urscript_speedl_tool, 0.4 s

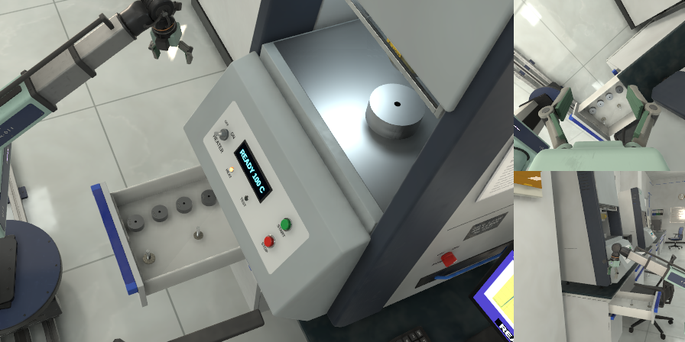R -166 1301 1324, 12 98 14, 97 -9 -24, 88. Base. Camera 1712, 5 81 58, 100 -6 0

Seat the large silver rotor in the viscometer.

speedl(in_tool([-0.193, 0.020, 0.067, -0.55, 0.03, -0.31]), a=5)
rq_move(177)
set_base([0.000, 0.000, 0.000])
